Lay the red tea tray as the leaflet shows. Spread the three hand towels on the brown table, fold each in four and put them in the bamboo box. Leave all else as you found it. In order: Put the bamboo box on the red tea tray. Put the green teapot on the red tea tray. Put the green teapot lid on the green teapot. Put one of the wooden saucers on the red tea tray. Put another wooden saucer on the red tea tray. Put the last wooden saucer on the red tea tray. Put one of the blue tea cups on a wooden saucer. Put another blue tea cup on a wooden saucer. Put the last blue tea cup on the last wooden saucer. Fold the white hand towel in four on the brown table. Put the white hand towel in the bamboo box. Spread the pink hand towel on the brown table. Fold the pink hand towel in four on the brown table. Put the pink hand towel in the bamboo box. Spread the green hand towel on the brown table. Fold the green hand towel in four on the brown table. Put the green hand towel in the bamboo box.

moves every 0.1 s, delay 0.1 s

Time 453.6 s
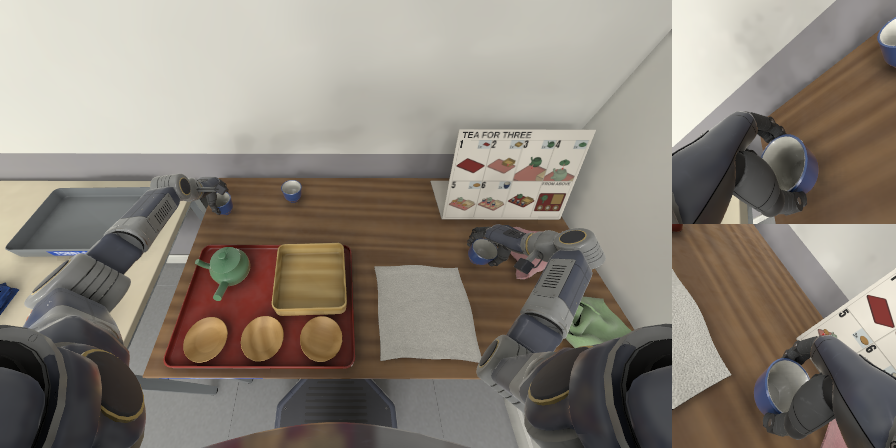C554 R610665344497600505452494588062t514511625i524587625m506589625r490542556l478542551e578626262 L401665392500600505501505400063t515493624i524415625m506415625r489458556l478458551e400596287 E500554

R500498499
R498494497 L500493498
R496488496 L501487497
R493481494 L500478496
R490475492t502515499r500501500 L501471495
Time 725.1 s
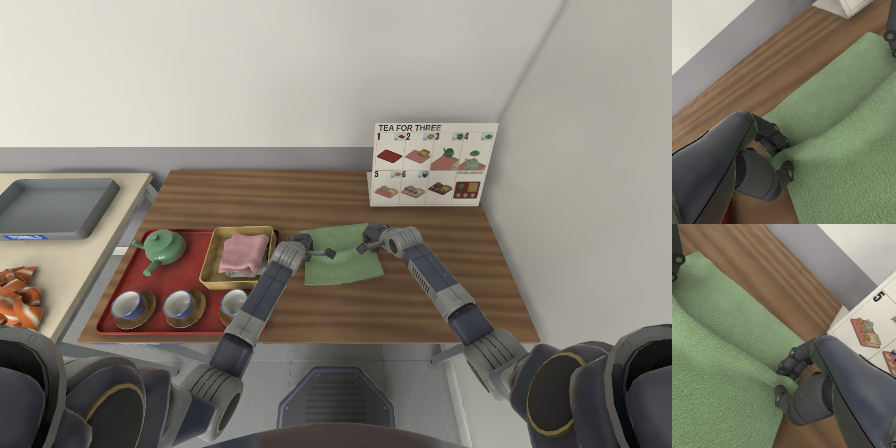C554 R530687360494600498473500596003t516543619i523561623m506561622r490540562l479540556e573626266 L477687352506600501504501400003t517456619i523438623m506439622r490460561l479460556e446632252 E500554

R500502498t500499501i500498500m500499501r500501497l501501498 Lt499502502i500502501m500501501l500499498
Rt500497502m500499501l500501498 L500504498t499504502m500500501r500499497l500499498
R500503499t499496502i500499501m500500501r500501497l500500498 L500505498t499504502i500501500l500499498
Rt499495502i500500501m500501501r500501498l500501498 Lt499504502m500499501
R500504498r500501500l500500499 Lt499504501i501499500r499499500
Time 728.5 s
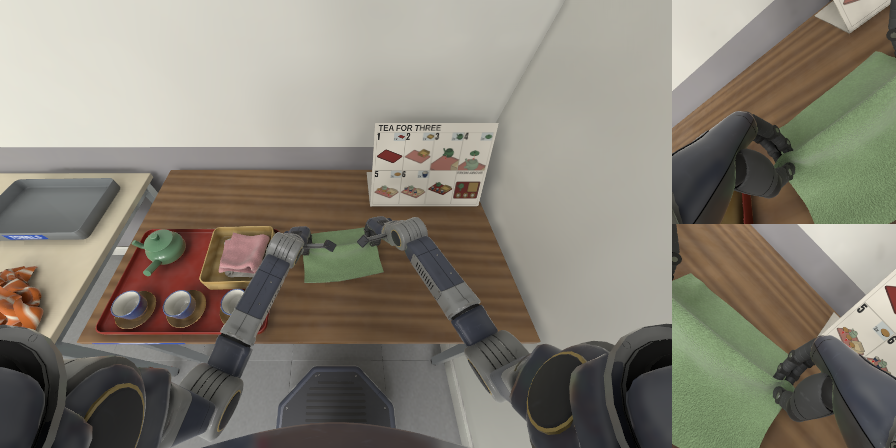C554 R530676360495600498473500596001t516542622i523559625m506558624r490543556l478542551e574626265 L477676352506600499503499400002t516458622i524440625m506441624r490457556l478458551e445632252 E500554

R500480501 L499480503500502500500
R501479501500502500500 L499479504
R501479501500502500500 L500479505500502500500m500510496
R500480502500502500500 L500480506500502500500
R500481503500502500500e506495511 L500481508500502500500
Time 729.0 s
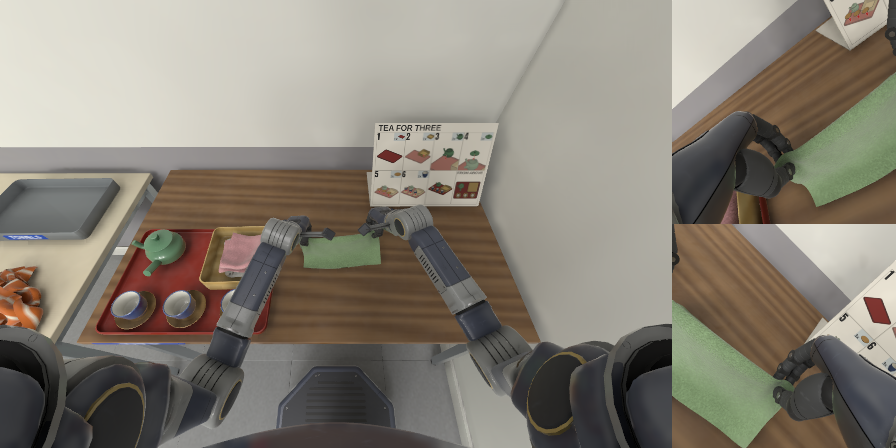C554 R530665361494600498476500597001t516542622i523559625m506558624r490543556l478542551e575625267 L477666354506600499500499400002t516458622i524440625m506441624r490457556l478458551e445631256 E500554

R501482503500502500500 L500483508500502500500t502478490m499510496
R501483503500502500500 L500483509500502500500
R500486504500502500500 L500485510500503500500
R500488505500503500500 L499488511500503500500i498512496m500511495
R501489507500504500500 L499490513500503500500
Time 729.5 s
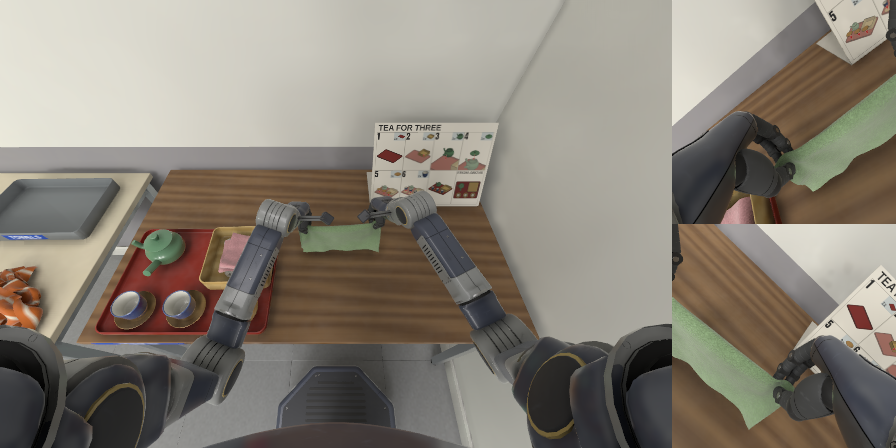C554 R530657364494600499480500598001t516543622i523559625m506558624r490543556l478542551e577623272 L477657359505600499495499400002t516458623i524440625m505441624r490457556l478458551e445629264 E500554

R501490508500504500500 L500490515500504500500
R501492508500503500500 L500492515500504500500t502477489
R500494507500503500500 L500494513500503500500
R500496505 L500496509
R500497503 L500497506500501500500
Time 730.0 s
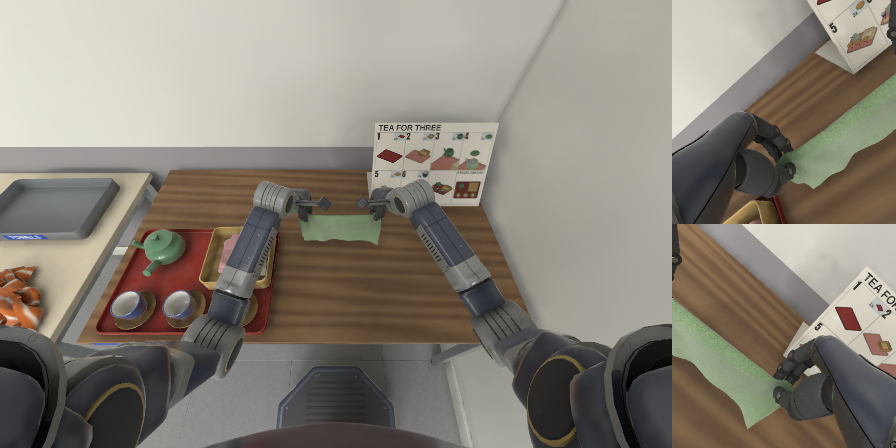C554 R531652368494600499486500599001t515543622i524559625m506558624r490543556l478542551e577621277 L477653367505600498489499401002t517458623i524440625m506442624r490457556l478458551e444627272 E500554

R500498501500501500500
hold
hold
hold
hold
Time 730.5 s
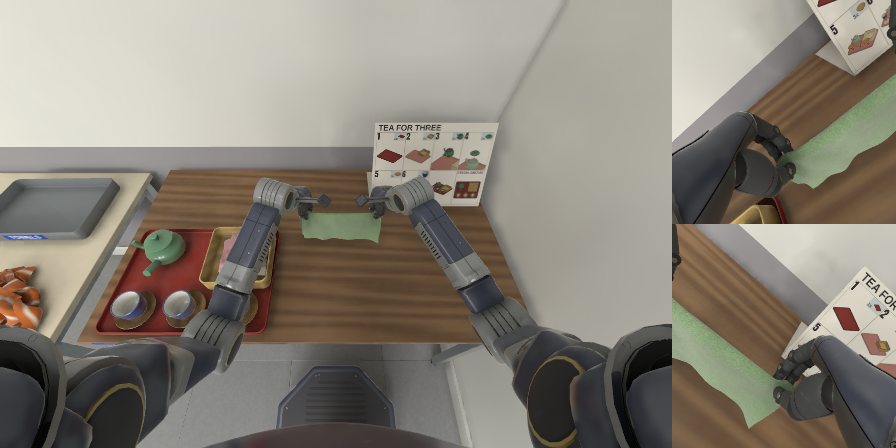C554 R531652369494600499487501599001t515543622i524559625m506558624r490543556l478542551e577620278 L477652368505600498488498401002t517458623i524440625m506442624r490457556l478458551e444626274 E500554

hold
hold
hold
hold
hold
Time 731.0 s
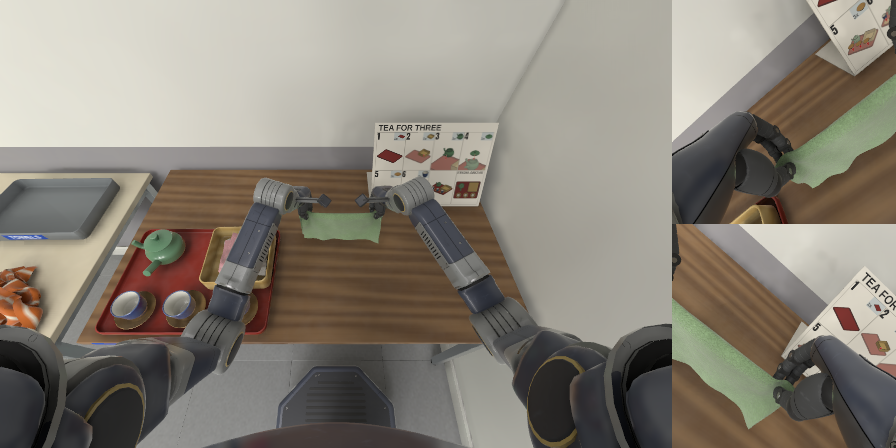C554 R531652369494600499487501599001t515543622i524559625m506558624r490543556l478542551e577620278 L477652368505600498489499401002t517458623i524440625m506442624r490457556l478458551e444626274 E500554

hold
hold
hold
hold
hold
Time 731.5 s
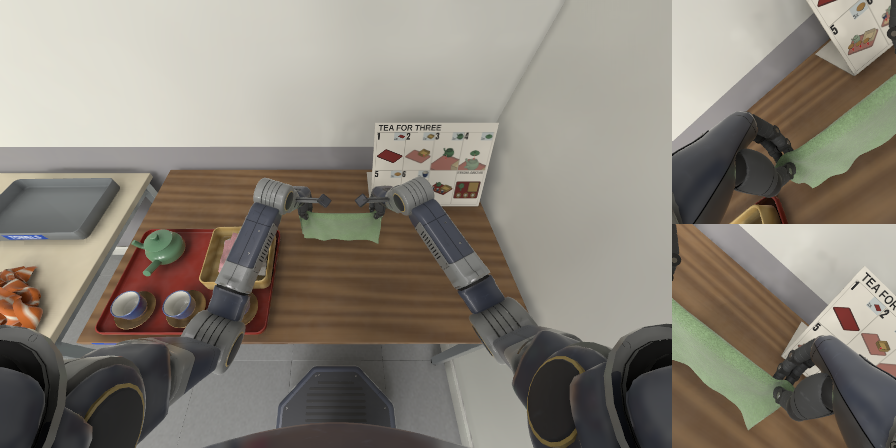C554 R531652369494600499487501599001t515543622i524559625m506558624r490543556l478542551e577620278 L477652368505600498489499401002t517458623i524440625m506442624r490457556l478458551e444626274 E500554

hold
hold
hold
hold
R500501496501500500500 L500501497501500500500
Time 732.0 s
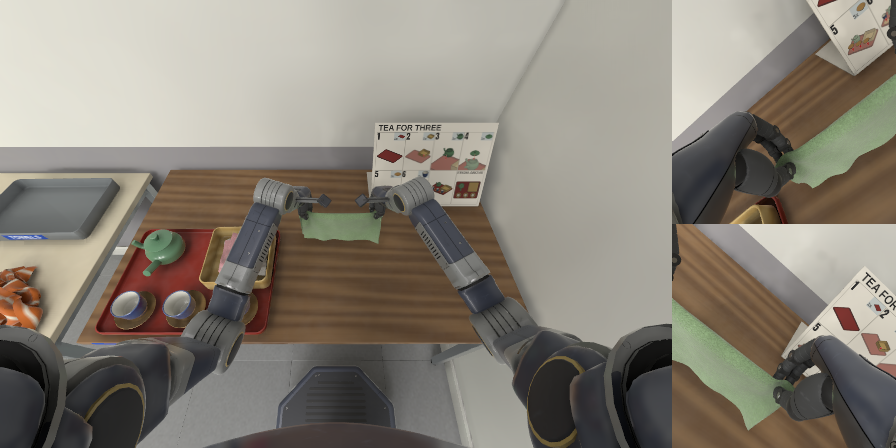C554 R531652369494600499487501599001t515543622i524559625m506558624r490543556l478542551e577620278 L477652368505600498489499401002t517458623i524440625m506442624r490457556l478458551e444626274 E500554

R500504494 L500503494502500499500
R500506491502500500500 L499505491502500499500
R500507489 L499507489503500499500
R501507487502500500500 L499507487503500500500i498513495
R500507486503500500500 L499507485503500500500
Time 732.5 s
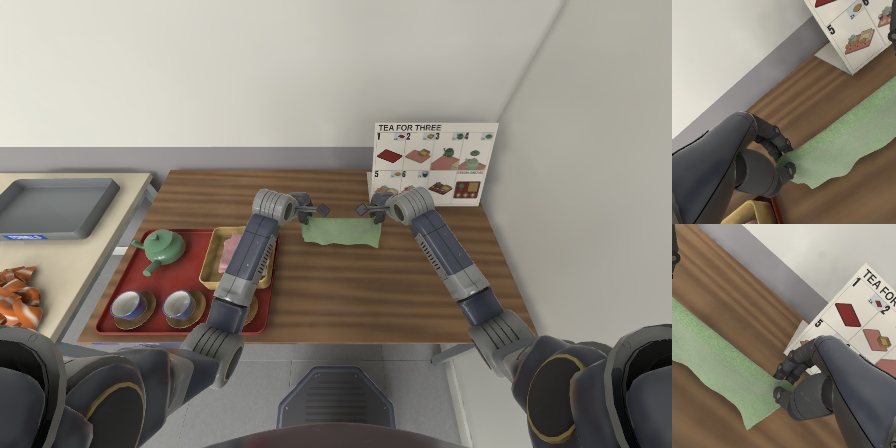C554 R531655365494600501487498599001t515543622i524559625m506558624r490543556l478542551e576623273 L477655365507600502489502401002t517458623i524440625m506442624r490457556l478458551e444628269 E500554

R501507484503500500500 L500506484503500500500
R500506483502500500500 L500506484502500500500
R500506483502500500500 L500506484502500499500
R500506484502500500500e492507478 L499506484502500499500
R500506484502500500500e490507477 L499506483502500500500
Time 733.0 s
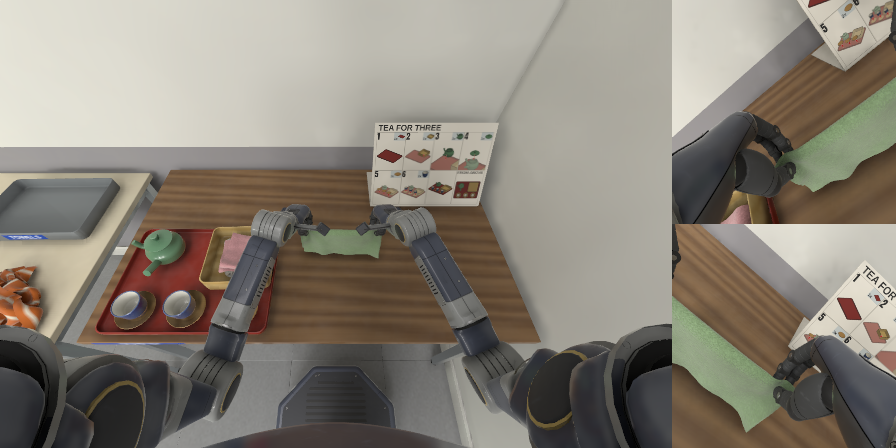C554 R531659357494600506487493599001t515543622i524559625m506558624r490543556l478542551e572628261 L478659357507600506488507401002t517458623i524440625m506441624r490457556l478458551e445631258 E500554

R500506484503500500500e485507475 L500506484503500500500
R500507484503500500500 L500507484
R500507484502500500500 L500507485502500500500
R500508485502500500500 L499508486503500500500
R500509486503500500500 L499509485503500500500
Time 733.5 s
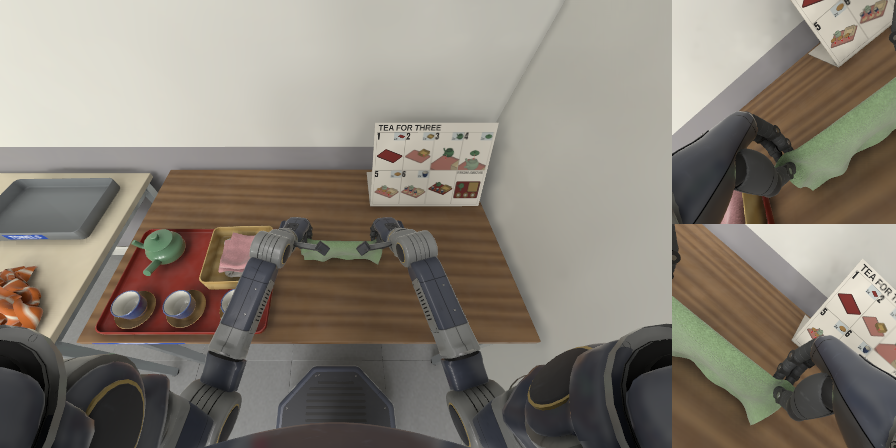C554 R531663350493599510487489599001t515543622i524559625m506558624r490543556l478542551e562631247 L478663349507599511488512401002t517458623i524440625m506441624r490457556l478458551e446632247 E500554

R501510486503500500500 L500510485503500499500
R501509486503500500500 L500510486
R500510486503500500500 L500510486502500500500
R500510486502500500500 L500510486503499500500
R500510485502500501500 L500510486503499500500
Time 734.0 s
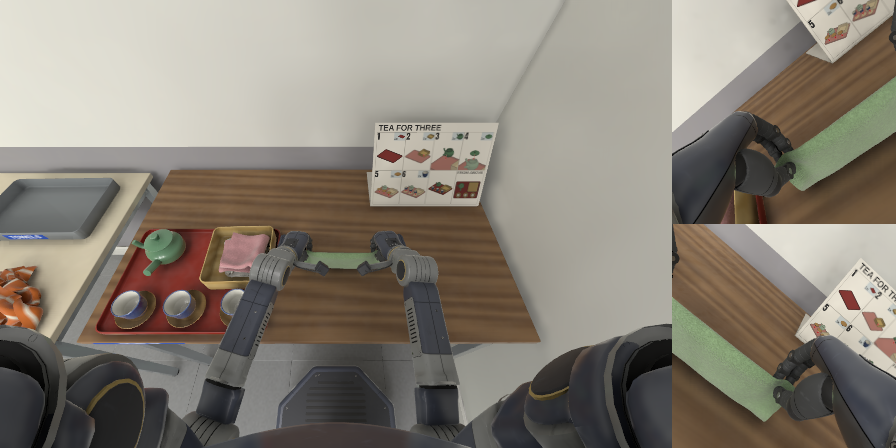C554 R532668343493598516487483598001t515543622i524559625m506558624r490543556l478542551e543630233 L478668342508598516489516402002t517458623i524440625m506441624r490457556l478458551e448631235 E500554

R500510485503500501500 L500509486503500500500
R501510486504500500500 L500509486504500500500
R501510486504500500500 L499510486504500499500
R500510486503500500500 L499510486504500499500
R500510486503500500500 L500510486504500500500
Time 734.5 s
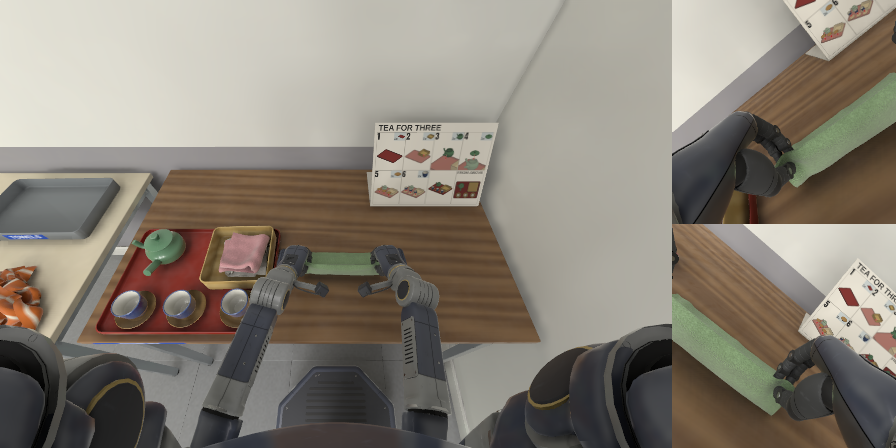C554 R532674336492597522487477597001t515543622i524559625m506558624r490543556l478542551e533626224 L478674335509597522489523403002t517457622i524440625m506441624r490457556l478458551e450629224 E500554

R501510485504500501500 L500510486503500500500
R501510485504500501500 L500509486503500499500
R500509485503500500500e508495484 L500509485504500499500
R500508485503500500500m499488494e511496484 L500509485503500500500
R500508485503500501500 L500508485503500500500
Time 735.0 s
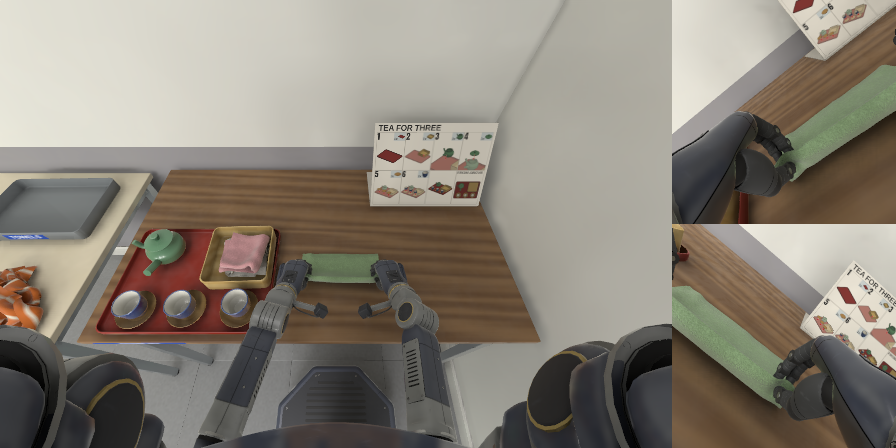C554 R532679329491596528487471595001t515543622i524559625m506558625r490543556l478542551e533623216 L478679328510595528490529405001t517457622i524440625m506441624r490457556l478458551e451626215 E500554

R501508485503500500500 L501508485503500500500
R501507487503500500500 L500507487503500500500
R500506489i498486495 L500506489503500500500
R500504492501500500500 L500504492
R501503495501500500500 L500502495
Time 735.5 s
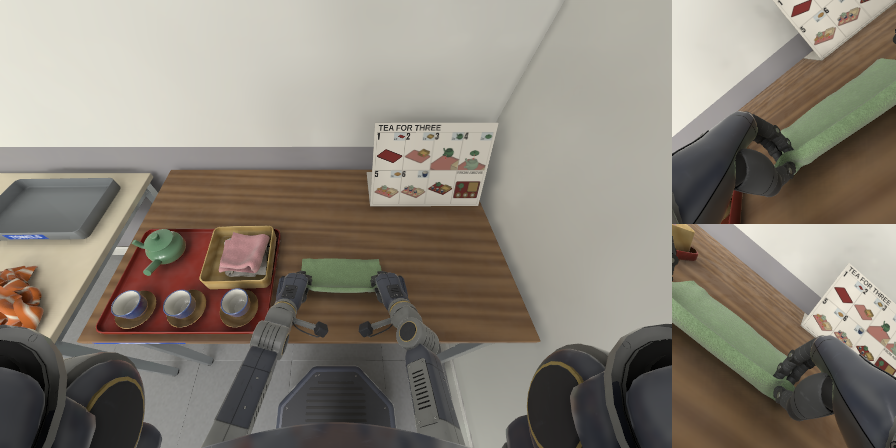C554 R532683323490594532487467593001t515543622i524559625m505558624r490543556l478542551e539621209 L478683322510594533490534407001t517457622i524440625m506441625r490457556l478458551e453622208 E500554

R501502497
L500501499
hold
hold
hold
hold
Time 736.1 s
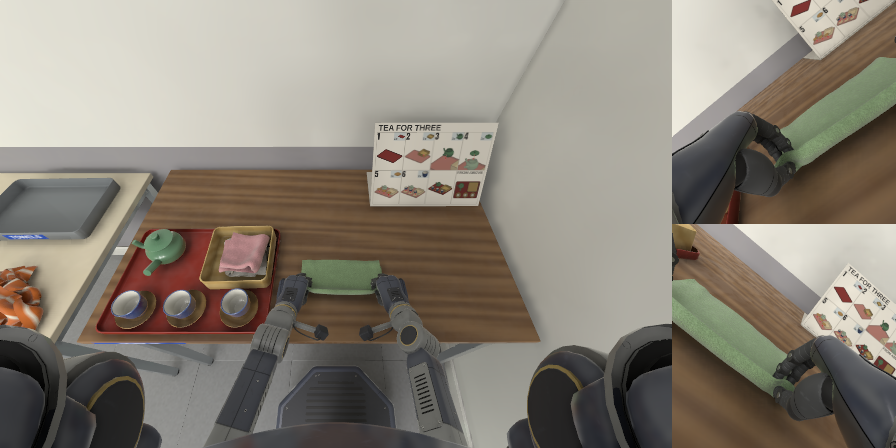C554 R532684321490594533487466593000t515543622i524559625m505558624r490543556l478542551e541620207 L478684321510594533490534407001t517457622i524440625m506441625r490457556l478458551e454622207 E500554

R499500500
R499500501 L500499500
hold
L500500500
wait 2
Rt502516493i497489496m501490496 Lt501481492i498511496m499510496
R500499499t502512495i498491497m501492497 L500499499t501483493i498510496m499509496
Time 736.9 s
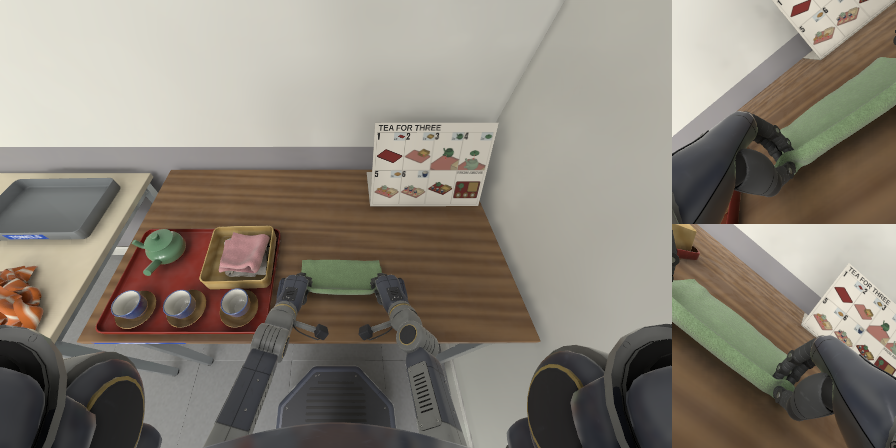C554 R532684322490594533487466593000t515543622i524559625m505558624r490543556l478542551e541620208 L478684321510594533490534407001t517457622i524440625m506441625r490457556l478458551e454622207 E500554

Rt501511496i498492497m500493497 Lt500486494i498509497m499508496r500501501l500500501
R500499498t500503499i499496499m500497499r500498504l501499503 Lt499495498i499506498m500505498r500502503l500500503
Rt500494501i499500500m500501500r500496506l501498507 L500499499t499505501i500502500m500501500r500501505l501502506
Rt499492502i500501500m500502501r500498505l500498505 Lt498509501i500501500m501499500r500502506l501502505
Rt499491502 Lt498509501r500501504l500501503
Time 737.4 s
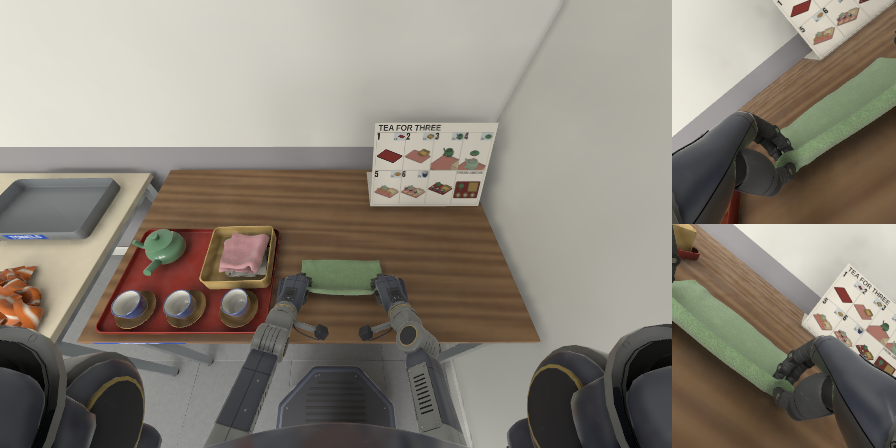C554 R532683321490594533487466593003t516541623i524559626m506558625r490541560l479540554e541620207 L478683321510594533490534407004t517459623i524440625m506441625r490458559l478459554e454622207 E500554

Rt499493501i500501500m500502500r500500502l500500502 Lt498507501l500500502
Rt500495500i500503500m500504500r500500502 L500500499t499505501i500497500m500497500r500500502l500500502
Rt500498500m500503500r500500502 Lt500502500r500500502
Rr500500502l501500501 L500499499r500500502
Rr500500502 L500499499r500500502l500501501
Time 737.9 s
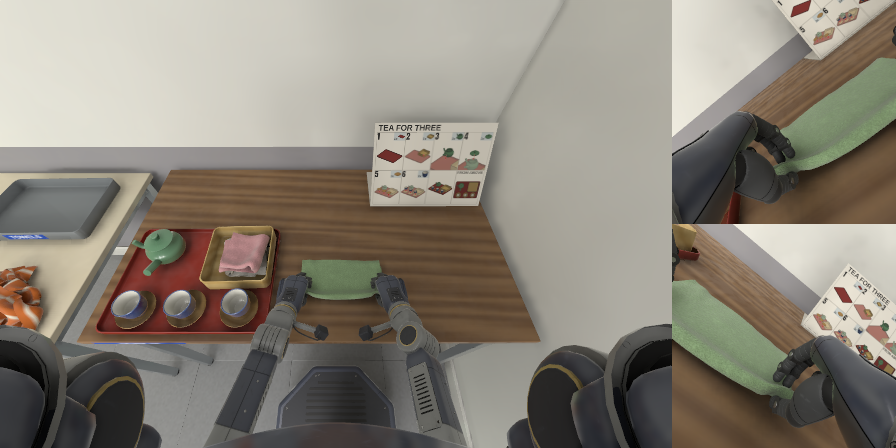C554 R532683321490594533487466593017t515531625i524562625m506563626r490540564l478540558e541620207 L478683321510594533490534407016t514469624i524438625m507438625r490459564l478460558e454621207 E500554

R500499499t500497500i500503500m500503500r500500502 Lt500503500i500497500m500497500
Li500497500
hold
Ri500501500
Rt500497500i500503500m500503500 L500499499t500503500i500497500m500497500l501500500
R500499499i500503500
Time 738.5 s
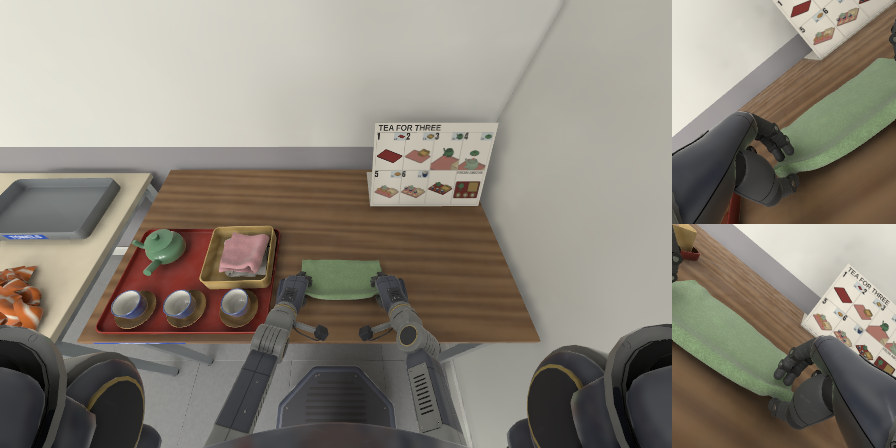C554 R532683321490594533487466593023t515528625i524565625m506566626r490540566l479540559e541620207 L478683321510594533490534407022t515472624i524435625m507434625r490459566l478461559e454621207 E500554

hold
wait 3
Rt501497500i500503500m500503500 Lt501503500i500497500m500497500
R500499499 L500499499
hold
hold
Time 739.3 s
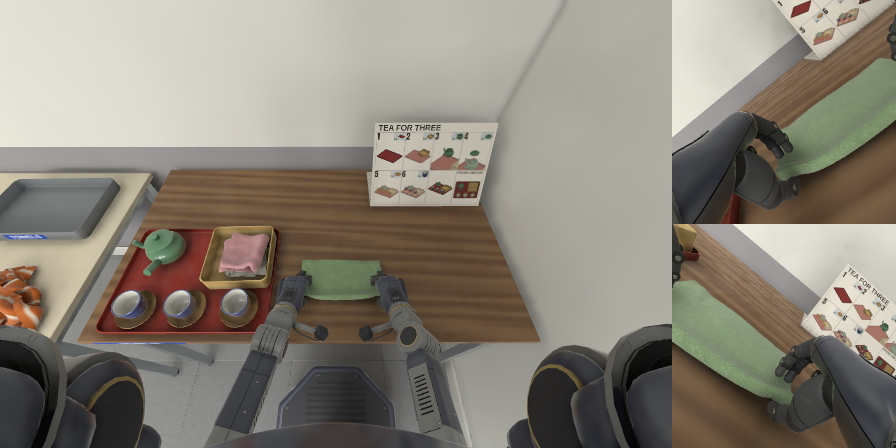C554 R532683321490594533487466593032t515523625i524570625m506571626r490540566l479540559e541620207 L478683321510594533490534407031t515476624i524430625m507429625r490459566l479461559e454621207 E500554

R500500499 L500500499
hold
Rt500497500i500503500m500503500 Lt500503500i500497500m500497500
hold
R500499499 L500499499t500503500
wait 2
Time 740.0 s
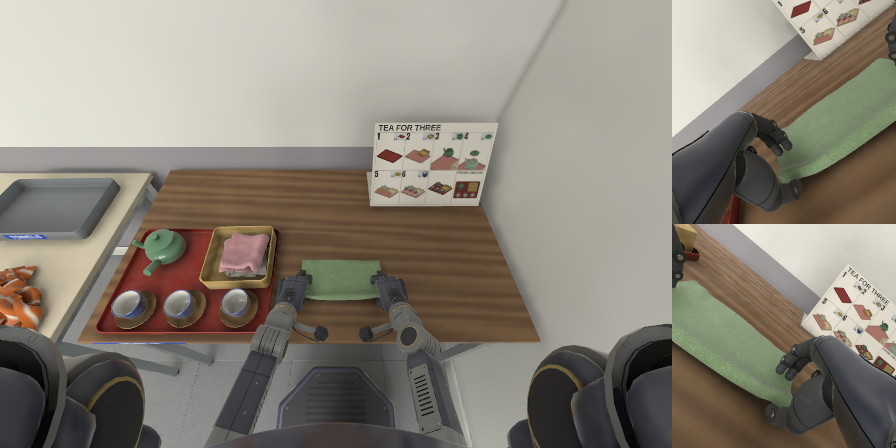C554 R532683321490594533487466593039t515520625i524574625m506574626r490540566l479540559e541620207 L478683320510594533490534407038t515480624i524426625m507426625r490459566l479461559e454621206 E500554

hold
hold
hold
R500497499t500499500i500501500m500501500 L500496498i500499500m500499500
R500494497t500498500i500502500m500502500 L500492496t500502500i500498500
R500491495 L500487494m500499500
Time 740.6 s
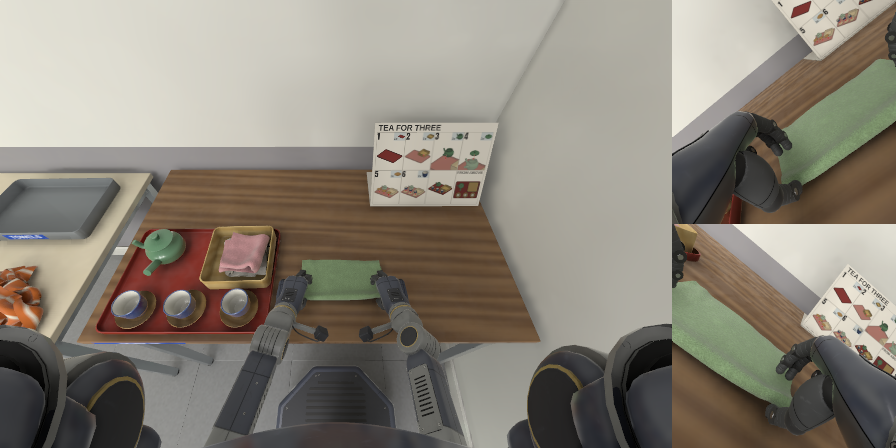C554 R532682321490594533487466593040t515519625i524574625m506574626r490540566l479540559e540620206 L478682320510594533490534407039t515481624i524426625m507426625r490459566l479461559e454621206 E500554

R500488494t500497500i500503500m500503500 L500484492t500502500i500498500m500498500
R501486494 L501482493
R501485494t500497500i500503500m500503500 L502483494500501500500t500502500i500498500m500498500
R503486494 L503486497500506501500
R505487496t500497500i500503500m500503500 L505490500499511503500t500502500i500498500m500498500
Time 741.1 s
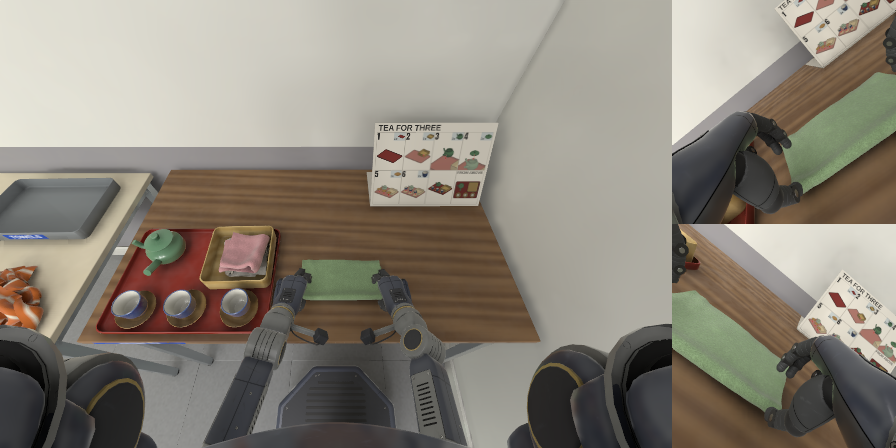C554 R532676318490594533487466593047t515516625i524578625m506578626r490540566l479540559e538616203 L478674317510594533489534407044t515483624i524423625m507423625r490459566l479461559e453618202 E500554

R507488497499500500500 L507492504498513503500
R510489498498500499500t500497500i500502500m500502500 L508494506498514503500t500502500m500498500
R513490499 L508495506498514503500i500499500
R515491500498500499500t500497500i500502500m500502500 L508494506498513503500t500502500i500498500m500498500
R516491501t500498500e496502505 L509494505498513503500
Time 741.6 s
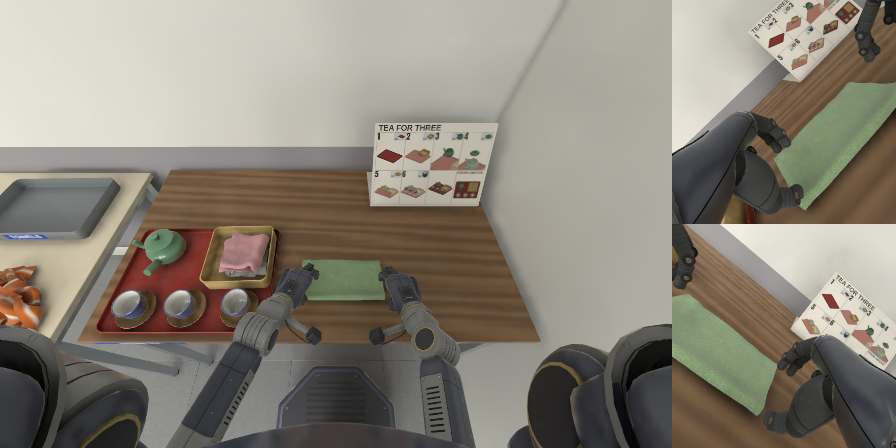C554 R537669316491594531487468594054t515512625i524581625m506581626r490540566l479540559e536615201 L482670318512595528465530411049t515485624i524421625m507421625r490459566l479461559e437622210 E500554

R516491501498500499500t500498500i500503500m500502500e496502505 L509495505498513503500t500502500i500498500e496507518
R515491500 L508495506498513504500
R515491500498500500500t500498500i500502500m500502500 L508495506498513504500t500502500i500498500m500498500
R515491500498500500500 L509495505498514503500
R515491500498500499500t500497500i500502500m500503500 L508495505498513503500t500502500
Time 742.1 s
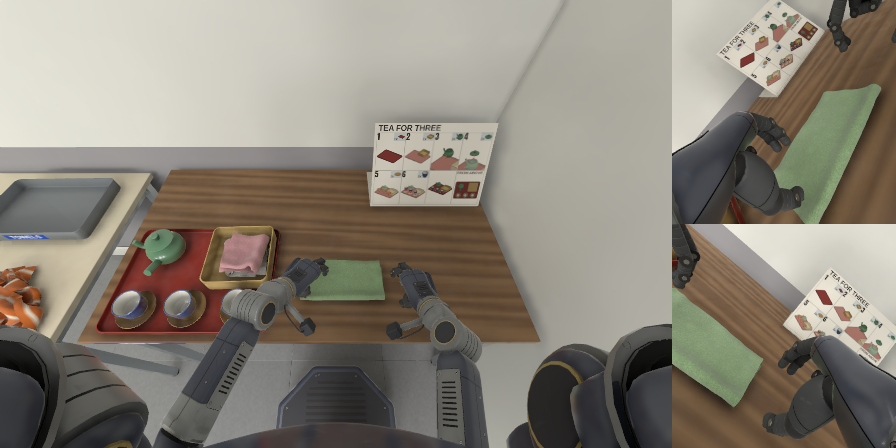C554 R545665317492596528487471595059t515510625i524584625m506584626r490540566l479540559e536617204 L487667322512597521443524422053t515488624i524419625m507419625r490459566l479461559e435626220 E500554

R514491500498500499500 L508494505498513503500
R515491500498500499500t500497500i500503500m500503500 L508495505498513503500t500502500i500498500m500498500
R515491500498500499500 L509495505498513503500
R515491500498500499500t500498500i500502500m500502500 L508494505498513503500t500502500i500498500
R515491500498500499500 L508494505498514503500
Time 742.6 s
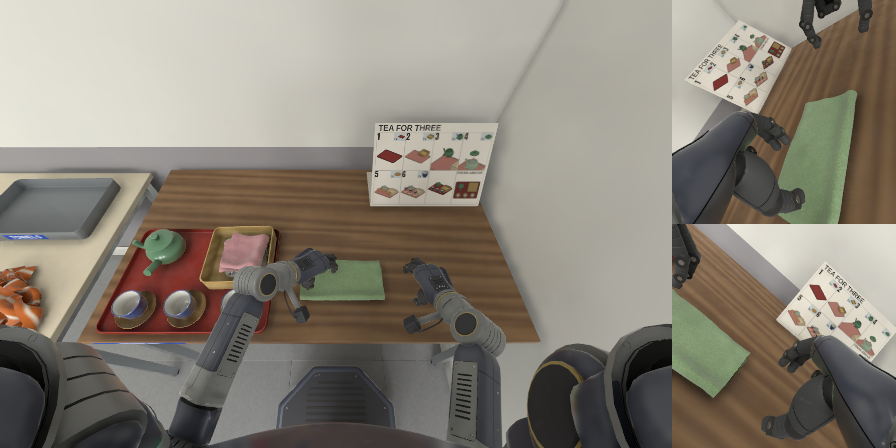C554 R553660317494597524486475596066t515506625i524587626m506588626r490540566l479540559e537619207 L491665324511598514424518438058t514490624i524416625m507416625r490459566l479461559e440630230 E500554

R515491500t500498500i500502500m500502500 L508495505498514503500t501502500i500498500m499498500
R515491500498500499500 L508495505498513503500
R515490500498500499500t500497500i500503500m500502500 L508494505498513503500t500502500m500498500
R515491499498500499500 L509494505498513504500
R515491499498500499500m500502500 L509495504498513504500t500502500i500498500m500498500
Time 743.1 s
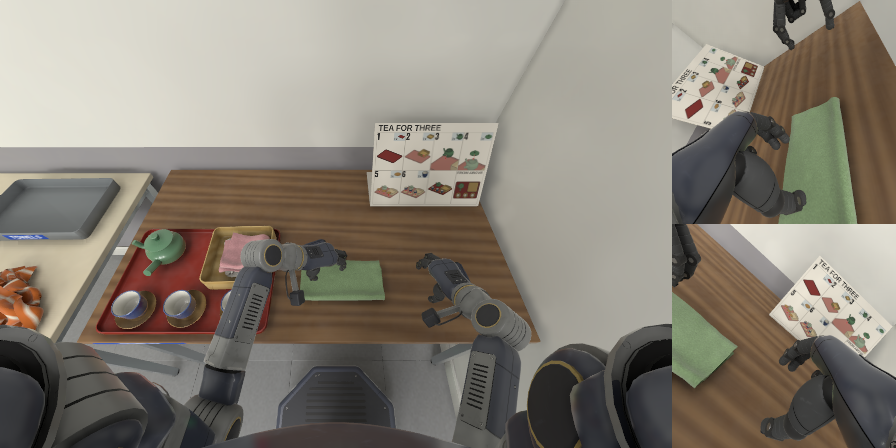C554 R560656317495598521486478597070t514504625i524589626m506590626r490540566l479540559e538623213 L495662327509599509411512457062t515492624i524414625m506414625r490459566l479461559e449632243 E500554

R514491500498500499500 L508495504498513503500
R514491500t501498500i500502500m500503500 L508494505499513503500t500502500i500498500m500498500
R515490499498500500500 L508494505499513503500
R514490499498499499500t500498500i500502500 L508495504498513503500i500499500m500499500
R512492500498500499500 L507496504498511503500t500501500
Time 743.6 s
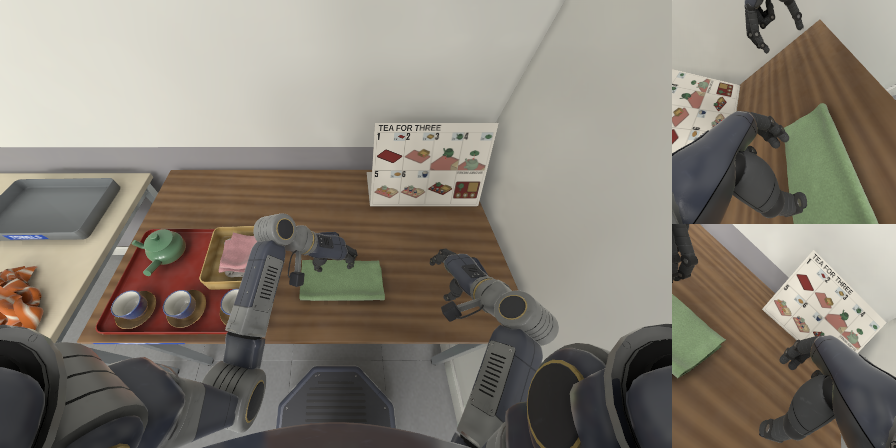C554 R569651317496598518485482597077t515501625i524593626m506593626r490540566l479540559e540626220 L500659330504600504402504483067t515494624i524412625m506412625r490459566l479461559e457631256 E500554

R510494500t500499500m500501500 L506496503499509502500i500499500m500499500
R507496499499500500500 L504497502499507501500
R505497499 L503498501499505501500
R502498499
L500499499
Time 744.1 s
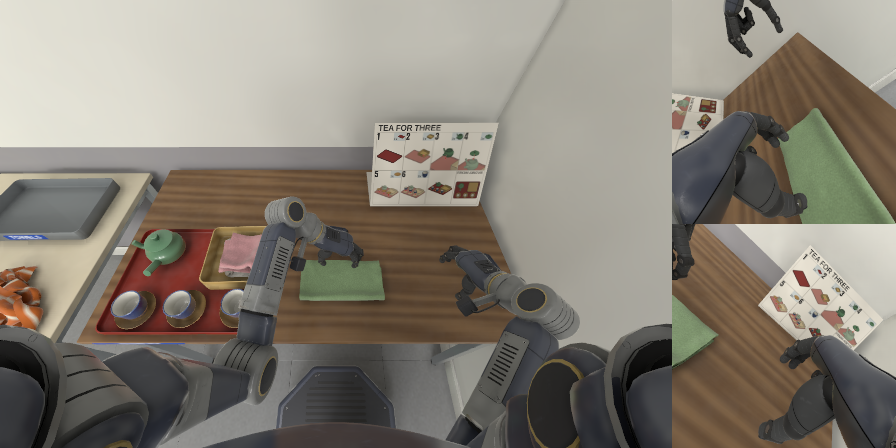C554 R574648317497599515485484598079t515500625i524593626m506594626r490540566l479540559e542628225 L503658332501600500400501499069t515495624i524411625m506411625r490459566l479461559e461629264 E500554

hold
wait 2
L500502499
L501506499
L501511499
L501514499
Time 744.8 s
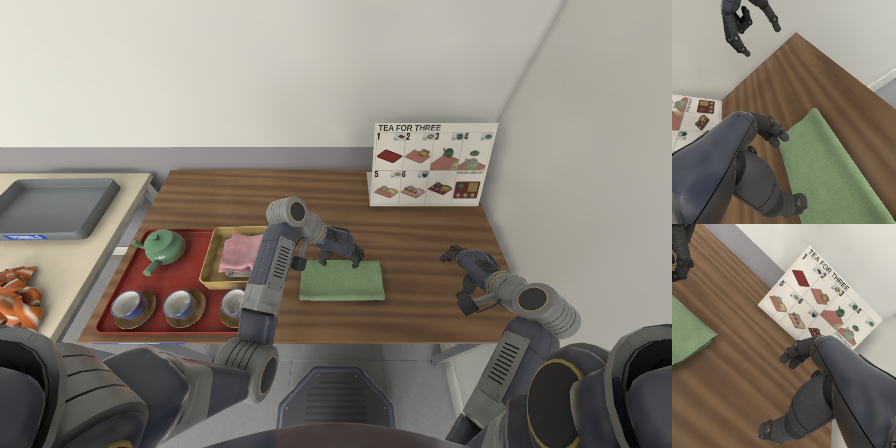C554 R574648317497599515485484598079t515500625i524593626m506594626r490540566l479540559e542629226 L503659332500600500400500499069t515495624i524411625m506411625r490459566l479461559e461629264 E500554

L502517499
L502518498
L502519498
L502519499
L502518499
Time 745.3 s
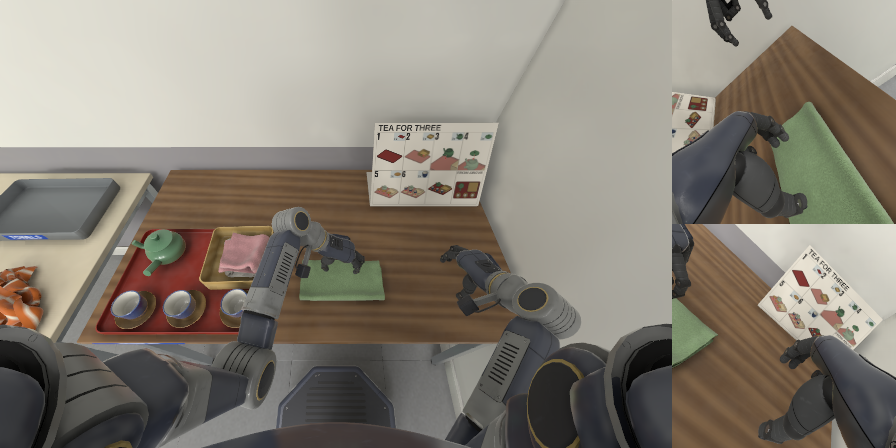C554 R574648317497599515485484598079t515500625i524593626m506594626r490540566l479540559e542629226 L504667332500600500400500499069t515495624i524411625m506411625r490459566l479461559e460629262 E500554

L502518499
L502518499
L502518499
L502516499
L502513499
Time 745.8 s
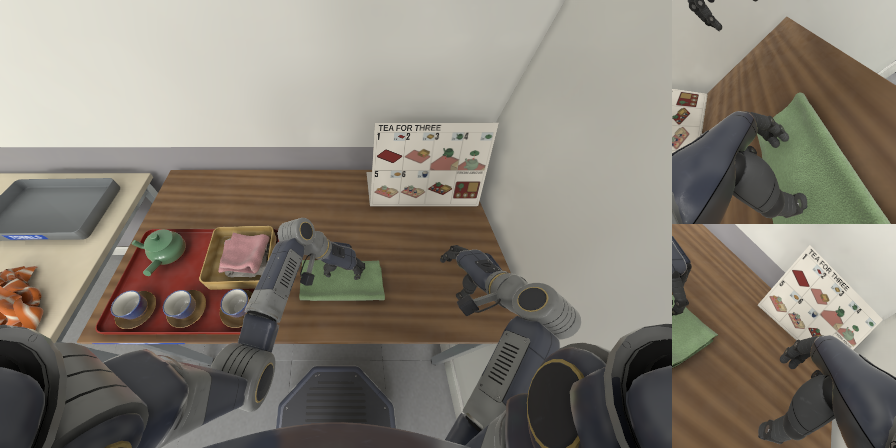C554 R574648317497599515485484598079t515500625i524593626m506594626r490540566l479540559e542629226 L506679331500600500400500499069t515495624i524411625m506411625r490459566l479461559e459629261 E500554

L501509499
L500505499
L500502499500500501500
hold
hold
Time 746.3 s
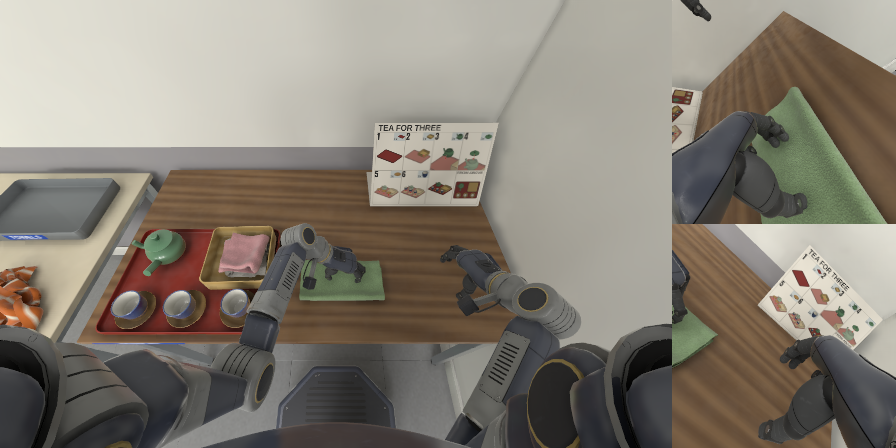C554 R574648317497599515485484598079t515500625i524593626m506594626r490540566l479540559e542629226 L506683331500600500400500499069t515495624i524411625m506411625r490459566l479461559e459629261 E500554

hold
L499500499
L499503499
L499504499
L500504499
L500504500
